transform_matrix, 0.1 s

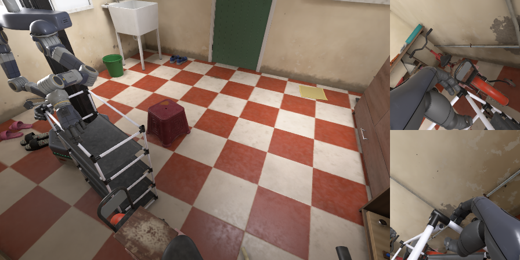R 322 247 695, 40 92 0, 92 -40 2, 34, tips 16 22 124, 23 71 126, 6 72 126, -10 40 66, -21 39 60. L 515 682 811, 2 17 -99, -63 -77 -15, 51, tips 21 -4 125, 24 -70 125, 6 -70 125, -10 -41 66, -21 -39 60. Base. Camera 935 1320 1392, -71 -20 -67, -29 96 1
right matrix: -0.022 0.917 0.399 0.322 0.010 -0.399 0.917 0.247 1.000 0.024 0.000 0.695; gripper: 0.034; thumb: 0.016 0.022 0.124; index: 0.023 0.071 0.126; middle: 0.006 0.072 0.126; ring: -0.010 0.040 0.066; little: -0.021 0.039 0.060
left matrix: 0.779 -0.627 0.020 0.515 -0.620 -0.765 0.171 0.682 -0.092 -0.146 -0.985 0.811; gripper: 0.051; thumb: 0.021 -0.004 0.125; index: 0.024 -0.070 0.125; middle: 0.006 -0.070 0.125; ring: -0.010 -0.041 0.066; little: -0.021 -0.039 0.060
base: 0.000 0.000 0.000

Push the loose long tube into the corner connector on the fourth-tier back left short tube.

right matrix: -0.022 0.916 0.399 0.324 0.010 -0.399 0.917 0.248 1.000 0.024 0.000 0.696; thumb: 0.015 0.022 0.124; ring: -0.010 0.040 0.065; little: -0.021 0.039 0.059
left matrix: 0.674 -0.738 -0.034 0.501 -0.728 -0.672 0.136 0.648 -0.123 -0.067 -0.990 0.812; gripper: 0.043; thumb: 0.015 -0.014 0.124; ring: -0.010 -0.041 0.065; little: -0.022 -0.040 0.060
